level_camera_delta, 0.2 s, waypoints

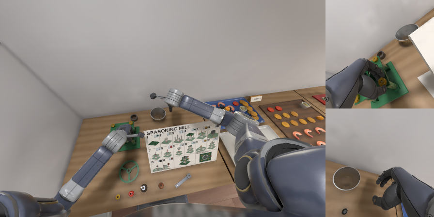R 55 539 431, 0 100 0, 20 0 98, 32, tips 15 23 124, 24 70 125, 6 70 126, -10 40 66, -21 39 60. L -197 625 274, 0 100 0, 19 0 -98, 20, tips 15 -28 125, 25 -62 126, 6 -63 126, -10 -40 66, -21 -39 59. Base. Camera 761, 0 79 62, 100 0 0

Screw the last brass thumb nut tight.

R500500500500500500499t500500500i500501500m500500500r500500500l500500500 L499501500500513500484t501488498i498504498m500503498r500500499l500500499 B500500500
